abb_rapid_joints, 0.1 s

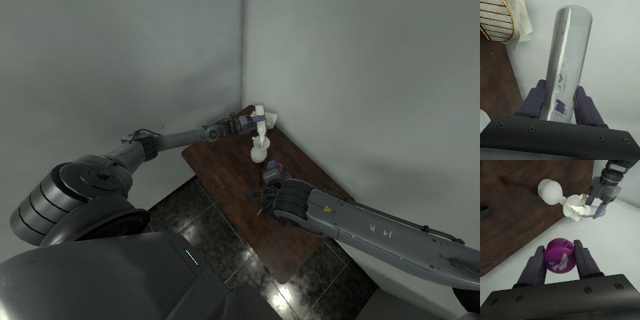R joints 97 9 -113 121 -56 -50 -148, 425 72 1129, 62 36 -70, 11 84 53, 47. L joints 15 43 -41 74 6 19 -45, 629 301 992, 88 -45 -14, 12 -7 99, 49. Torso joints 591. Base. Camera 200 39 1698, 26 25 -93, 70 -72 0
T_ROB_R: MoveAbsJ [96.5,8.9,-112.7,121.2,-56.3,-49.8,-148.0], vmax, fine, tool0;
T_ROB_R: g_MoveTo 46.6;
T_ROB_L: MoveAbsJ [15.2,43.1,-40.8,73.7,5.6,18.8,-45.0], vmax, fine, tool0;
T_ROB_L: g_MoveTo 48.7;
Set_torso [590.5];
Set_base [0.0,0.0,0.0];

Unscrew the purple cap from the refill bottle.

T_ROB_R: g_MoveTo 37.1;
T_ROB_L: MoveAbsJ [15.2,43.2,-41.0,74.0,6.1,18.7,-45.8], vmax, fine, tool0;
T_ROB_L: g_MoveTo 39.2;
